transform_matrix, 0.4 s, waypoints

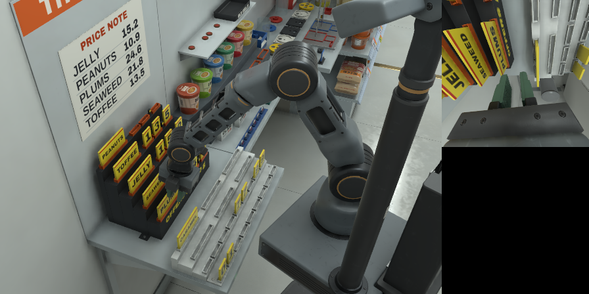R 433 242 989, 16 5 -99, -93 -32 -17, 20. Base. Camera -229 786 1897, 51 -56 -66, -74 -67 0
matrix: 0.325 -0.932 0.160 0.433 -0.946 -0.321 0.052 0.242 0.003 -0.168 -0.986 0.989; gripper: 0.020
base: 0.000 0.000 0.000

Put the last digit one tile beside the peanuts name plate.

matrix: 0.322 -0.947 0.005 0.295 -0.947 -0.322 0.006 0.219 -0.004 -0.007 -1.000 0.909
